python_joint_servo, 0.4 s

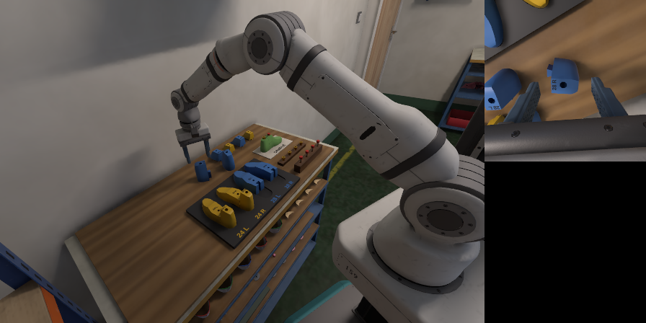R joints 67 52 71 0 58 25, 318 -618 133, 0 1 -100, 100 -5 0, 66. Torso joints 574. Base. Camera 462 78 589, -34 -74 -58, -88 47 -8
arm.servo_j([1.177, 0.904, 1.232, 0.006, 1.010, 0.436])
arm.gripper.move(0.066)
torso.move(0.574)
base.move(0.000, 0.000, 0.000)

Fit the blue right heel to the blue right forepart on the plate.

arm.servo_j([1.184, 0.961, 1.163, 0.002, 1.017, 0.555])
